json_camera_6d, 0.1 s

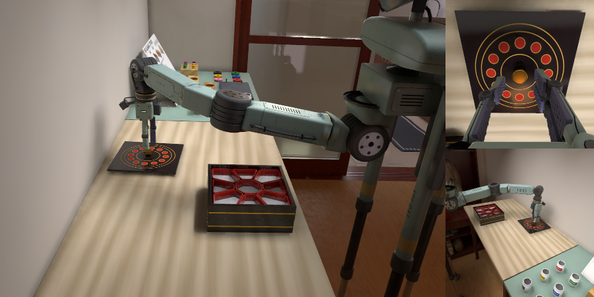R -253 -25 1319, -4 90 43, 2 -43 90, 48. Base. Camera 621, 4 -90 -43
{"arm": {"position": [-0.253, -0.025, 1.319], "rotation": [-0.999, -0.050, 0.002, 0.023, -0.430, 0.902], "gripper": 0.048}, "base": [0.000, 0.000, 0.000]}

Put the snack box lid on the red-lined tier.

{"arm": {"position": [-0.253, -0.022, 1.320], "rotation": [-0.999, -0.051, 0.006, 0.027, -0.427, 0.904], "gripper": 0.048}, "base": [0.000, 0.000, 0.000]}
